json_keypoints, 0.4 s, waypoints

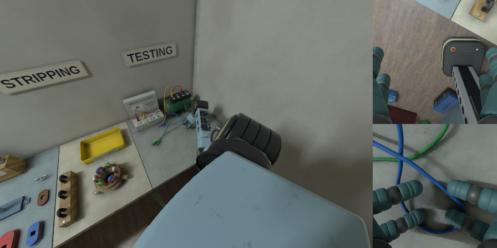R 388 -558 1, 33 -6 -94, -17 -98 0, 22, tips 19 -19 109, 19 19 109, -19 19 109, -19 -19 109. L 474 309 291, 0 0 -100, 0 -100 0, 112, tips 19 66 131, 19 -66 131, -19 -66 131, -19 66 131. Base. Head -57 49. Camera 96 -65 663, 36 -55 -76, -84 -55 0
{"right": {"points": [348.2, -551.5, 114.0, 391.4, -537.7, 1.0, 384.1, -579.3, 0.9], "thumb": [18.6, -19.0, 109.0], "index": [18.6, 19.4, 109.2], "middle": [-18.6, 19.0, 109.0], "ring": [-18.6, -19.3, 108.9]}, "left": {"points": [474.3, 309.0, 411.1, 474.0, 243.0, 291.2, 474.0, 374.7, 291.0], "thumb": [18.6, 66.1, 131.0], "index": [18.6, -66.1, 131.0], "middle": [-18.6, -66.1, 131.0], "ring": [-18.6, 66.1, 131.0]}, "base": [0.0, 0.0, 0.000], "head": [-0.992, 0.858]}

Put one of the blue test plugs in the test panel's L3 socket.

{"right": {"points": [278.2, -561.3, 114.6, 317.0, -545.1, 0.3, 311.6, -587.0, 0.3], "thumb": [18.6, -19.6, 108.8], "index": [18.6, 19.8, 109.4], "middle": [-18.6, 19.6, 108.9], "ring": [-18.6, -19.3, 108.8]}, "left": {"points": [474.3, 308.8, 411.2, 474.0, 242.7, 291.3, 474.0, 374.4, 291.0]}, "base": [-0.1, -0.1, 0.000]}
